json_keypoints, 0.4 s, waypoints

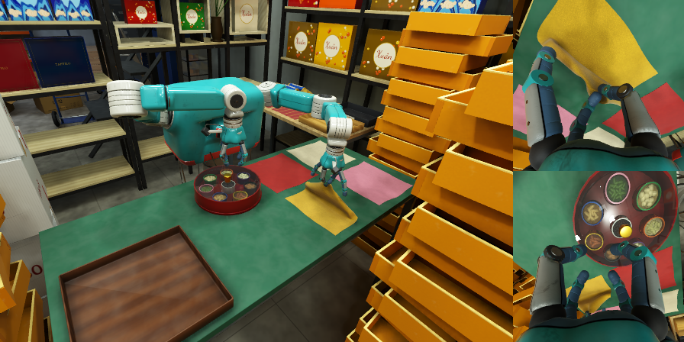R 397 -131 190, 0 0 -100, -30 95 0, 48, tips 0 -30 123, 31 0 124, 0 31 123, -31 0 123. L 594 148 103, 0 1 -100, -1 -100 -1, 0, tips 0 8 122, 76 0 121, 0 -3 118, -76 0 122. Base. Camera 1097 -560 648, -68 52 -52, 59 81 4
{"right": {"points": [396.9, -131.1, 310.0, 406.7, -163.5, 190.0, 386.6, -98.9, 190.0], "thumb": [0.0, -30.5, 122.8], "index": [31.1, 0.0, 123.5], "middle": [0.0, 30.6, 123.1], "ring": [-30.6, 0.0, 123.1]}, "left": {"points": [594.5, 147.6, 223.5, 594.2, 138.3, 103.4, 594.3, 158.3, 103.5], "thumb": [0.0, 8.3, 122.1], "index": [75.7, 0.0, 121.4], "middle": [0.0, -3.1, 117.8], "ring": [-75.5, 0.0, 121.6]}, "base": [0.0, 0.0, 0.000]}

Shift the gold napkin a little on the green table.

{"right": {"points": [397.1, -131.2, 309.9, 406.9, -163.7, 189.9, 386.8, -98.9, 189.9], "thumb": [0.0, -30.9, 122.8], "index": [31.3, 0.0, 123.5], "middle": [0.0, 30.5, 123.2], "ring": [-30.8, 0.0, 123.1]}, "left": {"points": [594.2, 144.3, 223.7, 594.0, 134.9, 103.7, 594.1, 154.9, 103.8], "thumb": [0.0, -15.7, 104.0], "index": [75.4, 0.0, 121.5], "middle": [0.0, 21.9, 95.8], "ring": [-75.6, 0.0, 121.5]}, "base": [0.2, 0.0, 0.000]}
